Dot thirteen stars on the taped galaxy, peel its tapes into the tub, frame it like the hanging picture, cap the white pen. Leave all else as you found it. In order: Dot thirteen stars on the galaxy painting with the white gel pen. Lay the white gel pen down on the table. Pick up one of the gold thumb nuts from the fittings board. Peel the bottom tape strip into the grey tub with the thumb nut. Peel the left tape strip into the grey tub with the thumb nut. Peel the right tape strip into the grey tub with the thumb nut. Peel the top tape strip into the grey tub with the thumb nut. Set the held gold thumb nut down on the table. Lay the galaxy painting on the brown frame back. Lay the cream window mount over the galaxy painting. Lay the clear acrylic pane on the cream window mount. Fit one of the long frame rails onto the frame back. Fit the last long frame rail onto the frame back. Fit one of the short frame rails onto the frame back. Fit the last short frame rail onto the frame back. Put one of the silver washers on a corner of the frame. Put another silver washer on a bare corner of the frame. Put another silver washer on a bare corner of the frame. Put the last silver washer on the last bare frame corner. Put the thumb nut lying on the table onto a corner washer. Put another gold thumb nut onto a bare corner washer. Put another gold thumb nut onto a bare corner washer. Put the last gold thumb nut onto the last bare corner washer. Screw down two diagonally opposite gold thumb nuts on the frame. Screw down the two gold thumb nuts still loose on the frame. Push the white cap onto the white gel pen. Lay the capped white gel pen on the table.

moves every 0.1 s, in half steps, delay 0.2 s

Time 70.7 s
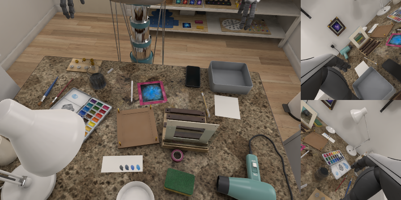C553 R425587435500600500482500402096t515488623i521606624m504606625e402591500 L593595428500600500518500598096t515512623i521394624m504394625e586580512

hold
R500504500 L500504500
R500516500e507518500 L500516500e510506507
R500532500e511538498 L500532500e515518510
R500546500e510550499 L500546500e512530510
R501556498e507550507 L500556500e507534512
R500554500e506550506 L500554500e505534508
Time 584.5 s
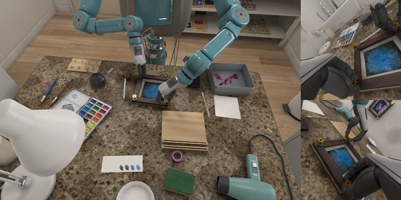C553 R488655412500600500514500401012t515532625i524557626m506560626e418620464 L516655369500600500595500530011t515467625i524443626m506440626e585598427

R502500501500558500500t501516494m499491496 L498500499500558500500t501484494i498510496m499510496
R502500501500558500500t502517494i498493497 L498500499500558500500t500483494
R500500500500538500500t504515495 L499498502500538500500
Rt506516495m500490496 Lt497483494m500506497
Rt507518494i499493498m500489495 Lt496482493i498511496m500506497
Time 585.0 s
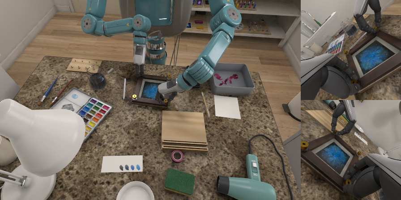C553 R489655412501600500472500404007t512536624i524557625m506560626e430625464 L516655368500600500599500489007t519465624i524442626m506444625e571595423

Rt508521492i498492497m499488494 Lt496480492i498512495m500507496
Rt506517495i499494498m499490496 Lt497484494i498510496m500506497
Rt502506499i499498499m500497499 Lt499495498i499503499m500502499
Rt500499500i500501500m501501500 Lt500501500i500499500m500499500
Rt500499500i500502500m500502500 Lt500501500i500499500m500499500
Rt501498500i500502500m500502500 Lt499502500i500498500m500498500
Rt501498500i500503500m500502500 Lt499502500i500498500m500497500
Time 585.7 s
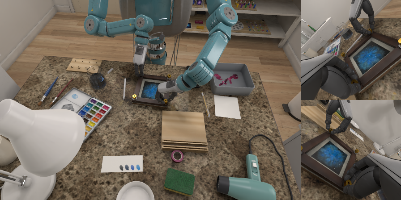C553 R489655412500600500470500405010t511534624i524557625m507561626e430625464 L516655368500600500599500487010t520467624i524441626m505443625e571594423

Rt501494500i500506500m500505500 Lt499506500i500493500m500493500
Rt502494499i500509500m500505499 Lt498506500m501491500
Rt503496500i500506501 Lt497504500m501494500
hold
Lt498500500
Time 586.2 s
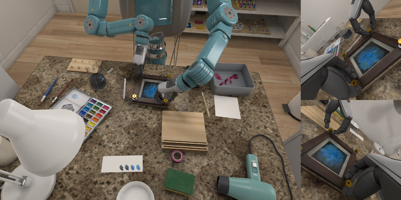C553 R488655412500600500469500405023t512528624i524565625m506566625e430625464 L516654368500600500599500486024t518473624i524434626m506434625e571594423

Rt501500500
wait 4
R500490500m500499500 L500490500i500501499m500501500
R500478500 L500480500
R500468500 L501470498
R499466497500496500500 L501466503500498500500
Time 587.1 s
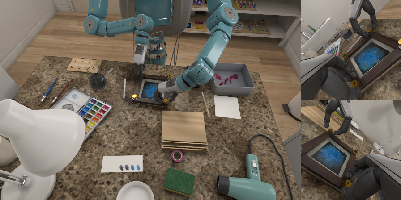C553 R489654412500600500470500405025t515527624i524567626m506567625e430624464 L516653368500600500599500486025t516473624i524434625m506433625e572594423

R495478485499480502500 L503476514500480500500
R494492470499462502500e458476487 L506492530500456500500e588514522
R489500457500446500500 L510502547500438500500
R486500448500434500500 L509502556500428500500
R484500447500430500500 L509500560502424501500e580520542
